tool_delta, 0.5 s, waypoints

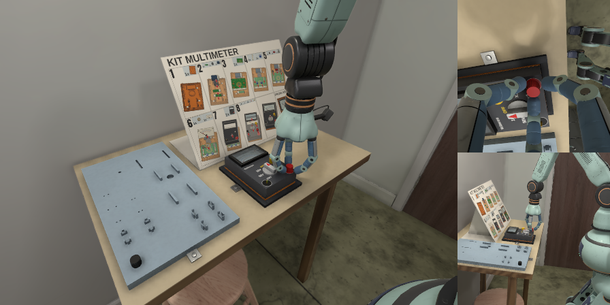R 143 353 474, 0 100 0, -6 0 -100, 23, tips 0 -19 147, 17 10 147, -16 10 147. Camera 399, -1 55 83, 100 1 0

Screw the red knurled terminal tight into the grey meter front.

R500499500500500503490t500505500i495497500m503498500
